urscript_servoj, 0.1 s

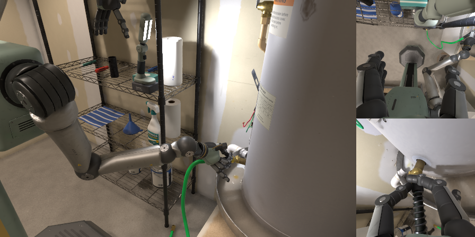R joints 12 -12 49 103 -7 -47 106, 575 -554 732, 73 -43 -52, -67 -56 -48, 21, tips 0 -16 143, 23 -8 137, 0 23 146, -23 89 140. L joints 157 -15 -134 65 -75 83 -118, 483 -46 1213, 0 0 -100, 0 -100 0, 126, tips 0 76 145, 23 -74 147, 0 -74 147, -23 -74 147. Torso joints 624. Camera -194 -815 1355, 73 49 -48, 55 -83 0
servoj([0.2143, -0.2066, 0.8475, 1.8030, -0.1278, -0.8288, 1.8579]) # right
rq_move(212) # right
set_thumb([0.000, -0.016, 0.143]) # right
set_index([0.023, -0.008, 0.137]) # right
set_middle([0.000, 0.023, 0.146]) # right
set_ring([-0.023, 0.089, 0.140]) # right
servoj([2.7391, -0.2626, -2.3417, 1.1381, -1.3167, 1.4511, -2.0598]) # left
rq_move(0) # left
set_thumb([0.000, 0.076, 0.145]) # left
set_index([0.023, -0.074, 0.147]) # left
set_middle([0.000, -0.074, 0.147]) # left
set_ring([-0.023, -0.074, 0.147]) # left
set_torso([0.624])

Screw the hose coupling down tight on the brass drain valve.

servoj([0.1944, -0.1762, 0.7523, 1.8014, 0.0287, -0.8577, 1.7430]) # right
rq_move(193) # right
set_thumb([0.000, -0.023, 0.144]) # right
set_index([0.023, 0.005, 0.141]) # right
set_middle([0.000, 0.030, 0.146]) # right
set_ring([-0.023, 0.093, 0.137]) # right
